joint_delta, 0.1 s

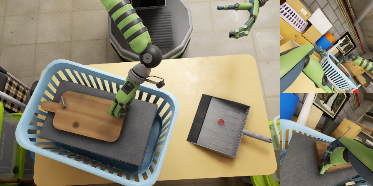R joints -15 58 8 62 95 -70 -79, 846 -145 235, 19 -21 -96, 64 -71 28, 45, tips 15 11 146, 23 70 144, 6 71 144. L joints 19 20 -21 130 -84 -77 98, 523 284 292, 21 -97 -13, -97 -20 -11, 118, tips 15 27 141, 23 -110 144, 6 -110 144. Torso joints 414. Camera 1121 -48 1242, -31 -3 -95, 5 100 -5

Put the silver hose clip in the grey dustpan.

R486502482520469498536500t500500500i500500500m500499500
